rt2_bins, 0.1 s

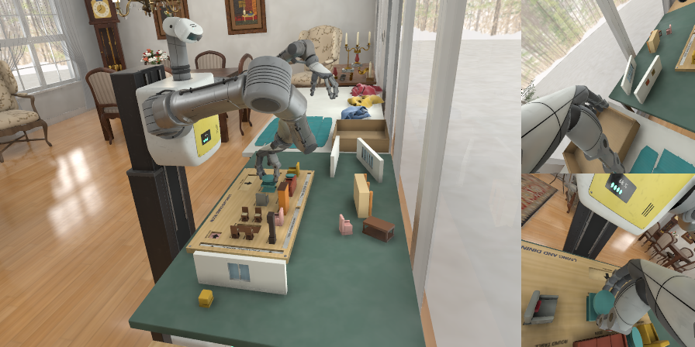R 344 -26 70, -1 -1 -100, -87 50 0, 42, tips 14 20 134, 26 78 135, 7 79 135, -11 47 60. L 474 541 235, 0 0 -100, -87 50 0, 104, tips 9 10 133, 25 -112 135, 7 -113 135, -11 -113 131. Base. Camera 645 -1125 596, -26 87 -41, 96 25 -8

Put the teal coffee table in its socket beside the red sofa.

0 127 129 125 128 128 128 189 128 128 128 128 128 128 128 128 128 128 128 128 128 128 128 128 128 128 0 128 128 128 128 128 128 128 128 128 128 128 128 128 128 128
